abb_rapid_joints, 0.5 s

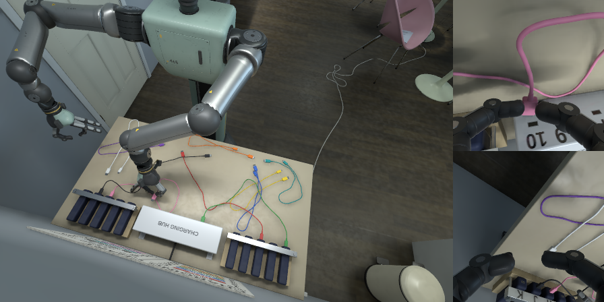R joints 110 83 -116 111 -70 3 -13, 467 -438 137, 19 16 -97, -65 76 0, 25, tips 0 -23 129, 23 103 129, 0 20 130, -23 103 129. L joints 90 -7 -116 74 -72 -18 77, 595 -30 44, 39 18 -90, 6 98 21, 10, tips 0 16 129, 23 -104 128, 0 -12 131, -23 -103 128. Torso joints 767. Base. Camera 768 305 966, -46 -8 -89, -26 96 5
T_ROB_R: MoveAbsJ [110.2,83.4,-116.0,110.7,-69.6,3.0,-13.3], vmax, fine, tool0;
T_ROB_R: g_MoveTo 25.2;
T_ROB_R: Set_thumb [0.0,-22.6,128.7];
T_ROB_R: Set_index [23.0,102.7,129.0];
T_ROB_R: Set_middle [0.0,20.3,130.1];
T_ROB_R: Set_ring [-23.0,102.5,129.2];
T_ROB_L: MoveAbsJ [89.8,-6.7,-115.8,73.7,-72.0,-17.6,76.9], vmax, fine, tool0;
T_ROB_L: g_MoveTo 9.6;
T_ROB_L: Set_thumb [0.0,15.7,129.2];
T_ROB_L: Set_index [23.0,-103.8,128.0];
T_ROB_L: Set_middle [0.0,-11.5,131.0];
T_ROB_L: Set_ring [-23.0,-103.4,128.1];
Set_torso [767.1];
Set_base [0.0,0.0,0.0];

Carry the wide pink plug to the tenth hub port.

T_ROB_R: MoveAbsJ [110.2,83.4,-116.0,110.7,-69.5,3.0,-13.3], vmax, fine, tool0;
T_ROB_R: g_MoveTo 25.4;
T_ROB_R: Set_thumb [0.0,-22.7,128.9];
T_ROB_R: Set_index [23.0,103.1,128.6];
T_ROB_R: Set_middle [0.0,20.2,130.2];
T_ROB_R: Set_ring [-23.0,102.6,128.8];
T_ROB_L: MoveAbsJ [89.2,-8.5,-116.8,69.7,-71.9,-16.7,75.6], vmax, fine, tool0;
T_ROB_L: g_MoveTo 0.0;
T_ROB_L: Set_thumb [0.0,7.1,123.8];
T_ROB_L: Set_index [23.0,-104.0,128.3];
T_ROB_L: Set_middle [0.0,1.3,123.3];
Set_torso [768.0];
